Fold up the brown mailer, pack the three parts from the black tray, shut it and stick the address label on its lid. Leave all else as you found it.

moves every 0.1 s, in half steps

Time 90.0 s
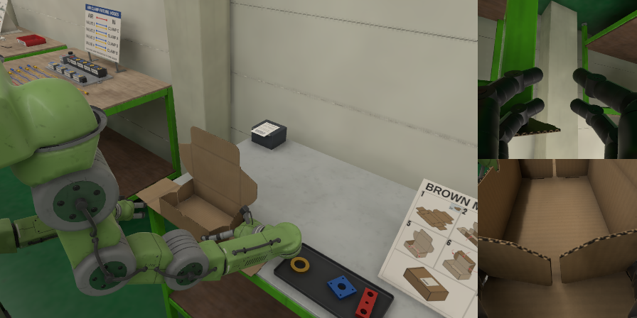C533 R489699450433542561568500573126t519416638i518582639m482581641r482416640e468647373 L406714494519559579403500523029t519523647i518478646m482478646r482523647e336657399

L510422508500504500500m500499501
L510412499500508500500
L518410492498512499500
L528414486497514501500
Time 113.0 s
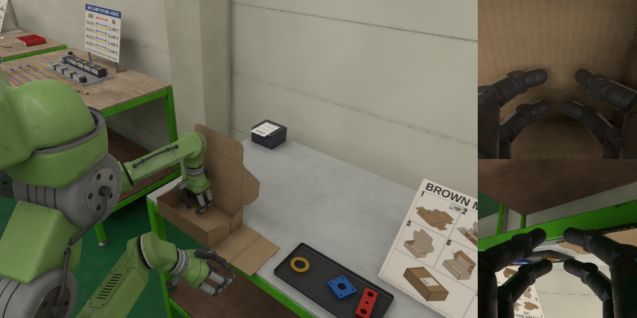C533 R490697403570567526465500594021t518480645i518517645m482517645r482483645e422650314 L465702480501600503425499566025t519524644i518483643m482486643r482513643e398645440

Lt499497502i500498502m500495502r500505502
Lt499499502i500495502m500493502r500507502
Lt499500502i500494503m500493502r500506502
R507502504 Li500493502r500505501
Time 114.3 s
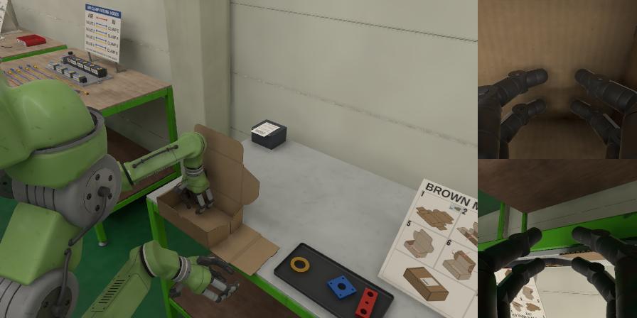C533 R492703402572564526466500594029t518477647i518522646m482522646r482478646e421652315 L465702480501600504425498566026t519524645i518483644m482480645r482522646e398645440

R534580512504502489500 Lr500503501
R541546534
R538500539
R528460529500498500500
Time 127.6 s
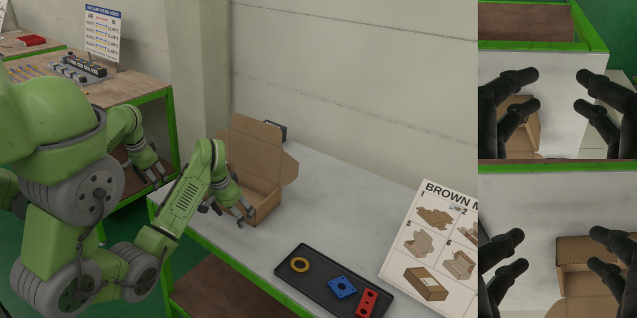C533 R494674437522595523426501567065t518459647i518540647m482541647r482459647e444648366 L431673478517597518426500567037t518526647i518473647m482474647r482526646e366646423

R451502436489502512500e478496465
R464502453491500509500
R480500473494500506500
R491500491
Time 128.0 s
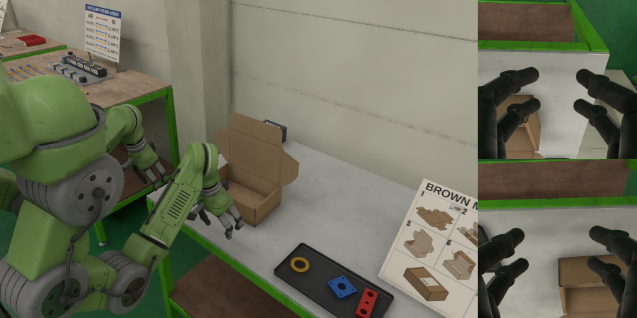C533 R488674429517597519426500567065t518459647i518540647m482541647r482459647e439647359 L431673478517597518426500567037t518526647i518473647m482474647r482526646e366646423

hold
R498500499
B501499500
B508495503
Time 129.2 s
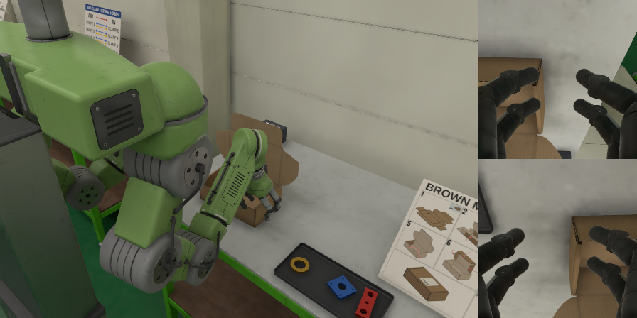C533 R515675448514597519421500561065t518459647i518540647m482541647r482459647e470647374 L454673492515597520421500561037t518526647i518473647m482474647r482526646e392645432

hold
hold
hold
hold
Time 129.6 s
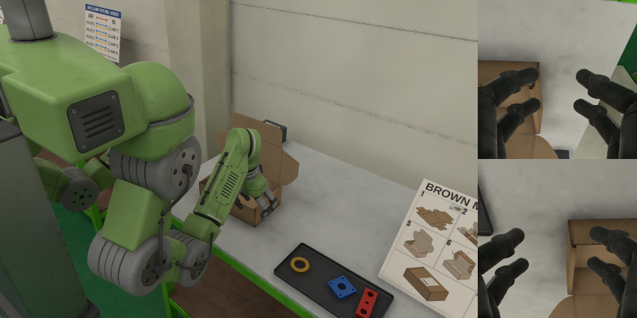C533 R512674447515597519421500561065t518459647i518540647m482541647r482459647e470647374 L451672491516597520421500561037t518526647i518473647m482474647r482526646e392646432

hold
hold
hold
hold
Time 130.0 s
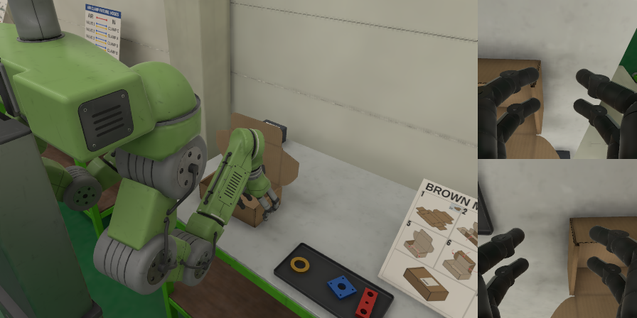C533 R513675447515597519421500561065t518459647i518540647m482541647r482459647e470647374 L453673492515597520421500561037t518526647i518473647m482474647r482526646e392646432

R497494498 L497496498
R500486500e502486501 L500486500e502486501
R502470501e502470501 L502468501e502468501
R500456500e500458500 L500456500e502458501
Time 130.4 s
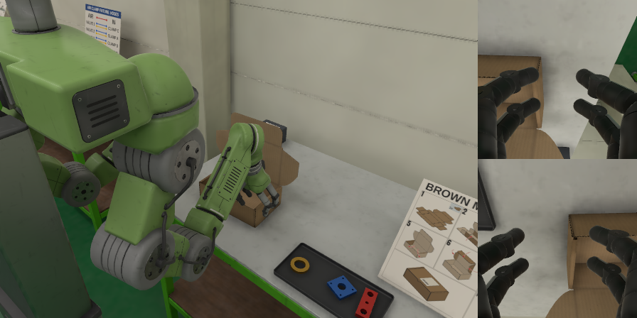C533 R513671447515597519421500561065t518459647i518540647m482541647r482459647e470643375 L453669492515597520421500561037t518526647i518473647m482474647r482526646e392642432

R499454497e500456500 L499454497e500456500
R498460496e498458499 L498458496e498458499
R497472498e498470499 L497472498e498470499
hold
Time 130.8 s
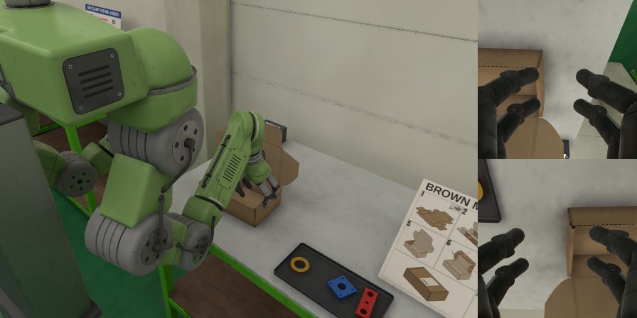C533 R513663447515597519421500561065t518459647i518540647m482541647r482459647e470635374 L452661492515597520421500561037t518526647i518473647m482474647r482526646e392634432

hold
hold
hold
hold
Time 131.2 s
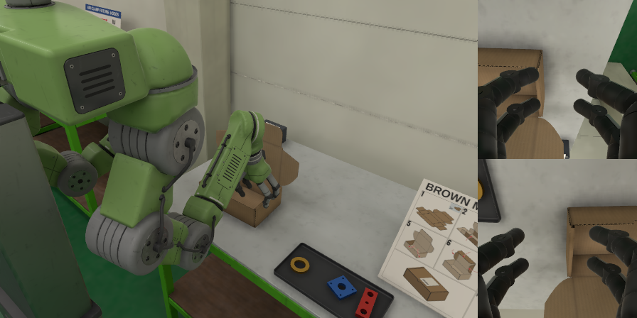C533 R513663447515597519421500561065t518459647i518540647m482541647r482459647e470635374 L453661492515597520421500561037t518526647i518473647m482474647r482526646e392634432

R519514500495502504500t500504500i500496500m500496500r500504500
R543534504489502510500t500505500i500495500m500495500r500505500
R565554507484504513500m500495500
R579564506480506516500t500503499i500496499m500496499r500504499
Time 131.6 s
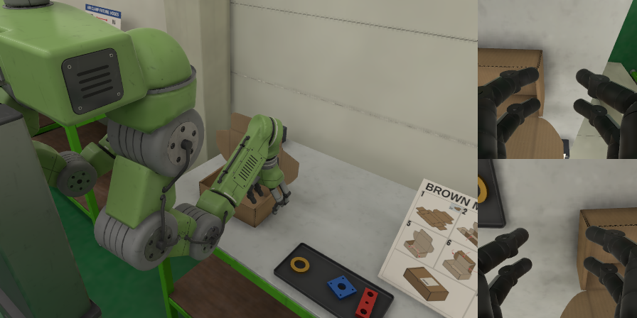C533 R523672448507599509423499563056t518464647i518536647m482536647r482463647e475634381 L452661492515597520421500561037t518526647i518473647m482474647r482526646e392634432

R585566491480506516500t500510498i500486497m500486497r500514497
R585560469482504512500t500503500i500496500m500497500r500503500
R574548441488502507500t500499501i500502501m500501501r500499501
R562536419493500503500
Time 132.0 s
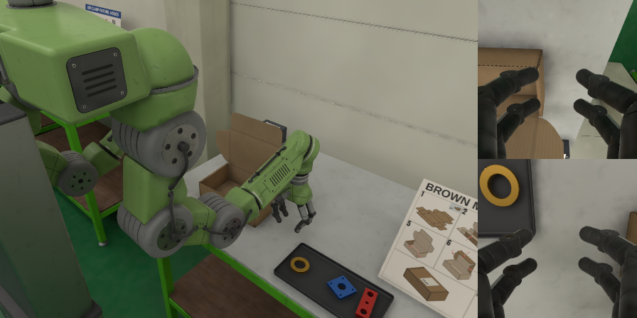C533 R540684439497600498424500565048t518467647i518532647m482532646r482468647e487634388 L453661492515597520421500561037t518526647i518473647m482474647r482526646e392634432

R539530404495500504500t500497500
R518526399495500504500m500502500
R502518413494500501500
R492510435494500501500
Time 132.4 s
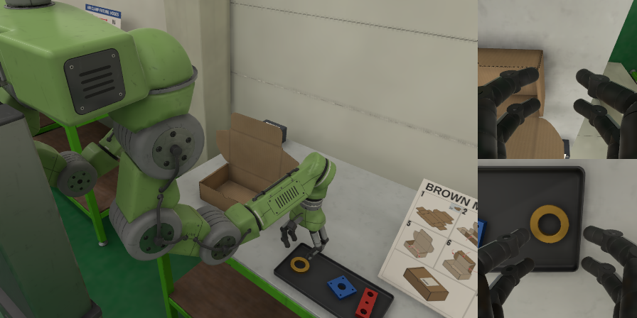C533 R544689420494600495424499565053t518465647i518534647m482534647r482466647e485637381 L453661491515597520421500561037t518526647i518473647m482474647r482526646e392634432

R492504464
hold
hold
hold
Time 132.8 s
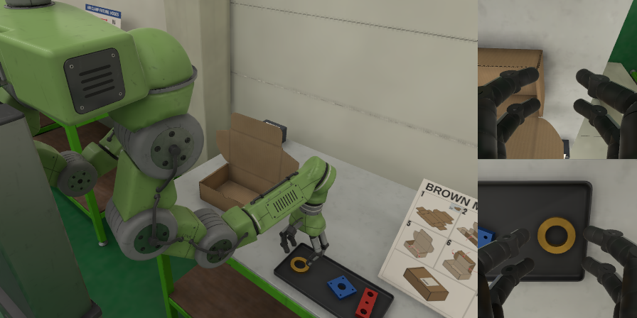C533 R543690417494600494424500565053t518465647i518534647m482535647r482466647e483637379 L453661492515597520421500561037t518526647i518473647m482474647r482526646e392634432

R498502499499530497500
R499504497498560496500e498500499
R499504497498570496500
R500504500499570494500
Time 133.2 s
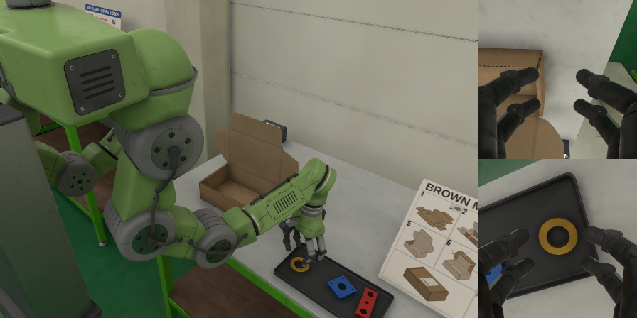C533 R543691417494600495457502590053t518465647i518534647m482535647r482466647e483637379 L453661492515597520421500561037t518526647i518473647m482474647r482526646e392634432

R498506499499570494500
R498506499498568496500
R498504499498568496500
R499504497499570494500
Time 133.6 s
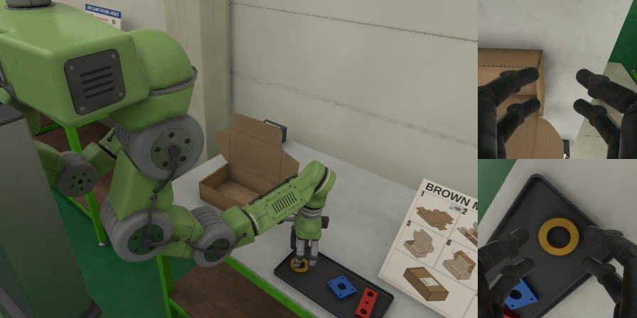C533 R544692417495600496508505600053t518465647i518534647m482535647r482466647e482635378 L453661492515597520421500561037t518526647i518473647m482474647r482526646e392634432

R498506499499570494500
R498508499499566494500
R498518499504548493500
R498530496507528493500
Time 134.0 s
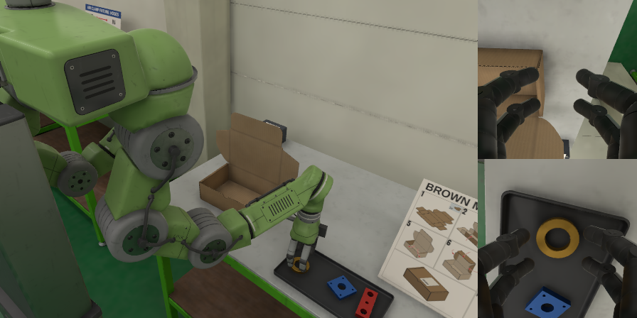C533 R544696417498600498549502587053t518465647i518534647m482535647r482466647e480635377 L453661492515597520421500561037t518526647i518473647m482474647r482526646e392634432

R498532496506512494500
R498528499
R498518499
hold
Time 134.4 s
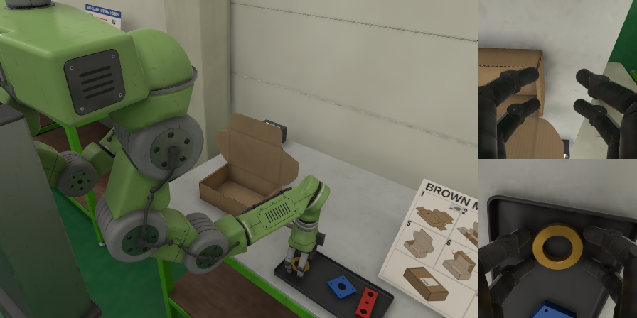C533 R544701417500600500551500586053t518465647i518534647m482535647r482466647e478637376 L453661492515597520421500561037t518526647i518473647m482474647r482526646e392634432

hold
hold
Rt500505500i500494500m500495500r500505500
hold
Rt500505500m500495500r500505500
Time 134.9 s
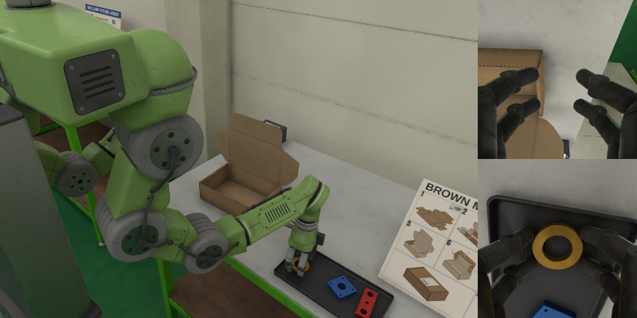C533 R544701417500600500551500586046t518469647i518531647m482532647r482469647e478637376 L453661492515597520421500561037t518526647i518473647m482474647r482526646e392634432

Rt500505500i500494500m500495500r500506500
Rt500505500m500495500
Rt500502499i500496499m500497499r500504499
R498500499t500507498i500488496m500490497r500511497
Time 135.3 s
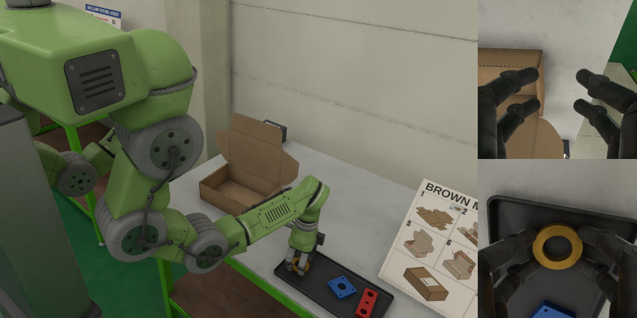C533 R544701417500600500551500586040t518472646i518528647m482527646r482473647e478637376 L453661492515597520421500561037t518526647i518473647m482474647r482526646e392634432

Rt500512496i500480493m500483495r500518494
Rt500511497i500482494m500485496r500517495
Rt500508498i500486496m500490498r500513496
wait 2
R504486498e503504502 Le500498500
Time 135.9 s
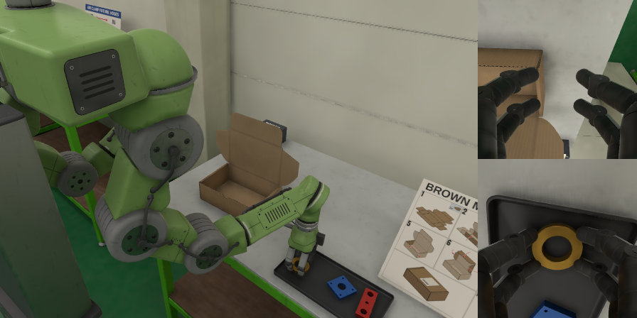C533 R544701417500600500551500586037t518473646i518527646m482525646r482474646e478637376 L453661492515597520421500561037t518526647i518473647m482474647r482526646e392634432

R514464493500498500500
R526456486500490500500i500485496m500489497r500514496
R531470477500476500500
R534486474500466500500t500510497i500483495m500487496r500516495
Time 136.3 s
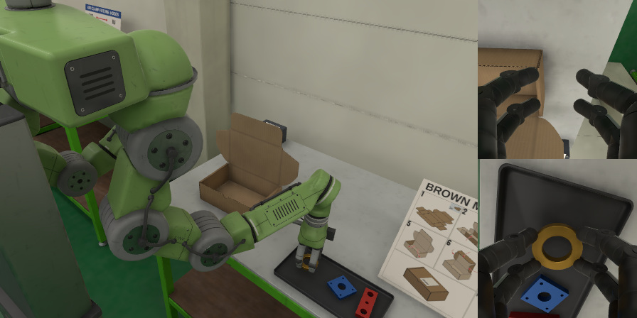C533 R549694413500600500540500592037t518473646i518527646m482525646r482474646e481637376 L453661492515597520421500561037t518526647i518473647m482474647r482526646e392633432

R536492471498464499500t500511496i500481494m500485495r500518494
R536494471498464499500t500512497i500480494m500484495r500519494
R536494471500462500500
R536492471500462500500
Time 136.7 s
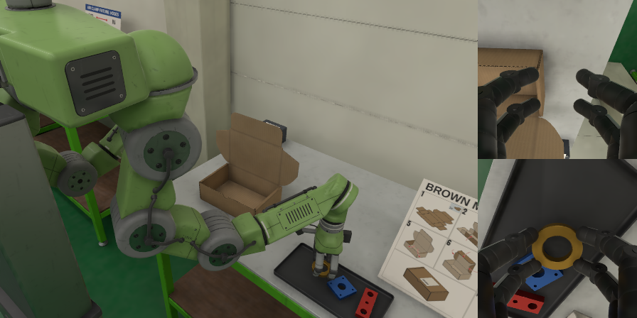C533 R558693407499600500513500599037t519474646i518527646m482525646r482474646e486637377 L453661492515597520421500561037t518526647i518473647m482474647r482526646e392633432

R536492471500464500500
R536492471499464497500
R534494470499464497500
R531494475500468500500
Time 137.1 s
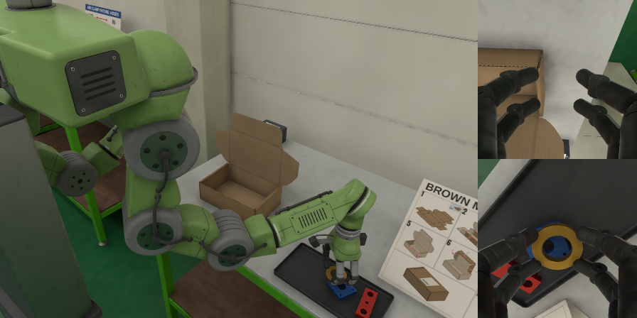C533 R566692400500600500486500599036t519474646i518527646m482525646r482474646e492636377 L453661492515597520421500561037t518526647i518473647m482474647r482526646e392633432

R525494480500474500500
R516496487499484497500
R504496493499494497500
hold
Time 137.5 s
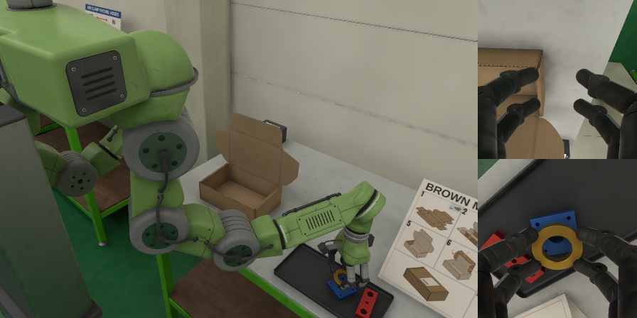C533 R569692398500600500476500597036t519474646i518527646m482525646r482474646e495636377 L453661492515597520421500561037t518526647i518473647m482474647r482526646e392633432

hold
R498498499500500500500
hold
hold
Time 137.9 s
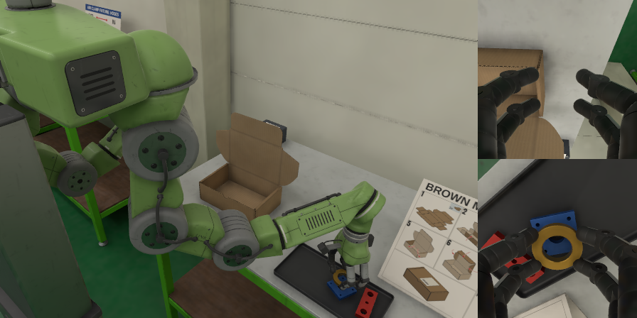C533 R569692398500600500475500597036t519474646i518527646m482525646r482474646e495636377 L453661492515597520421500561037t518526647i518473647m482474647r482526646e392633432

R499516497
R501534496
R498530496
R497516498t499509498i501485496m501489497r501514496
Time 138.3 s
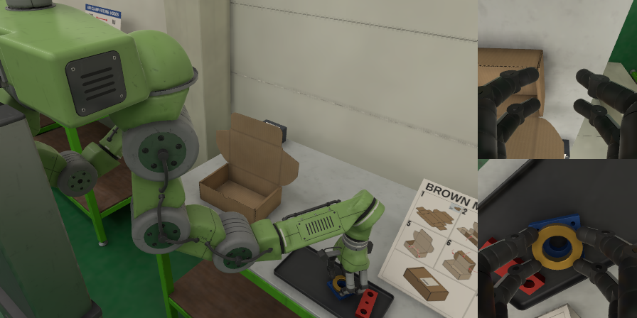C533 R569698398500600500476500597037t519474646i518527646m482525646r482474646e495638376 L453661492515597520421500561037t518526647i518473647m482474647r482526646e392634432

R497506501t500503499i500495499m500496499r500505499
Rt500499500i500501500m500501500r500499500
Rt500499500i500501500m500501500r500499500
R498498499t500498500i500502500m500502500r500498500
Rt500498500i500502500m500502500r500498500
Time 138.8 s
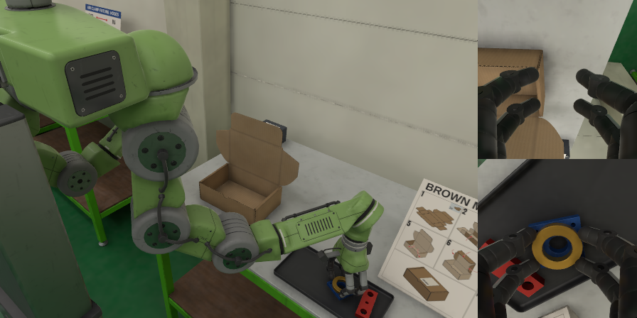C533 R569698398500600500476500597042t519471646i518529647m482527646r482472646e495638376 L453661492515597520421500561037t518526647i518473647m482474647r482526646e392633432

Rt500494500i500505500m500506500r500494500
Rt500494500i500505500m500507500
Rt500496500
Rm500503501
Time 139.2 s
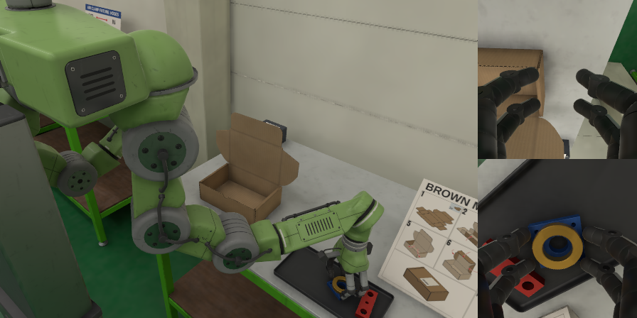C533 R569698398500600500476500597052t519466646i518534647m482534646r482466646e495638376 L453661492515597520421500561037t518526647i518473647m482474647r482526646e392633432

hold
Rr500499500
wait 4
R503466495500492500500t500504500i500495500m500495500r500505500
R514438490500480500500
R525448483500460500500t500504500i500495500m500495500
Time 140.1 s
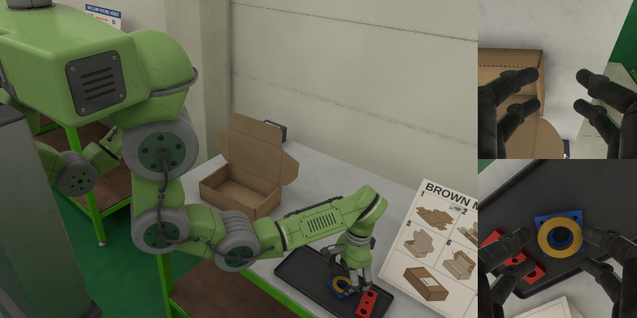C533 R571692397500600500469500595047t519469646i518531647m482531647r482469646e496636376 L453661492515597520421500561037t518526647i518473647m482474647r482526646e392633432

R537474476500442500500i500496499m500496499r500503499
R542490472500434500500t500507499i500490498m500489498r500510498
R545492472500434500500t500501500i500498500m500498500r500502500
R537494476500444500500t500505499i500492499m500492499r500508499
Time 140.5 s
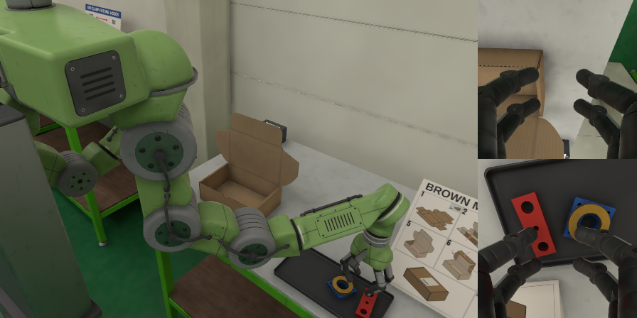C533 R580688391499600500430499571034t519474646i518524645m482524646r482475645e505634376 L453661492515597520421500561037t518526647i518473647m482474647r482526646e392634432

R526494481498458499500t500498501i500504501m500505501r500496501
R511494490499478497500i500504501
Rr500495501
hold
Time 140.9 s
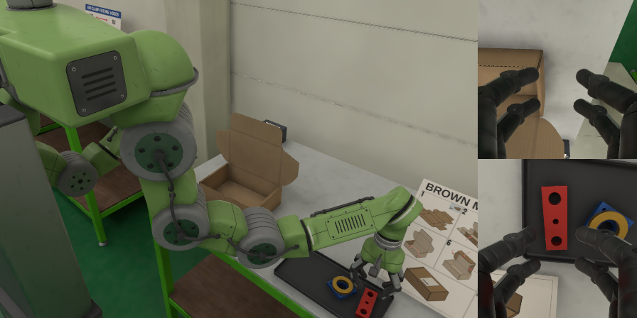C533 R583688389500600500417500556039t519472647i518527647m482527647r482473646e508633375 L453661492515597520421500561037t518526647i518473647m482474647r482526646e392633432

R498498499500500500500
hold
hold
R492514490t500501500i500499500m500499500r500501500
